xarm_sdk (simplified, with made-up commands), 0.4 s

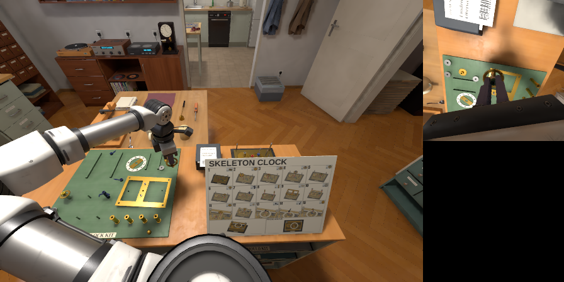R 650 146 160, 0 0 -100, -92 -39 0, 11. Base. Camera 251 -2 662, 70 -2 -71, -3 -100 0
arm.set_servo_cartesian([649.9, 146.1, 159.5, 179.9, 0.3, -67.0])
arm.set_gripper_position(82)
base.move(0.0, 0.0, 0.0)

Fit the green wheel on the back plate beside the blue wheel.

arm.set_servo_cartesian([682.5, 48.4, 163.6, 179.8, -0.1, -68.8])
arm.set_gripper_position(0)
base.move(0.0, -0.2, 0.0)
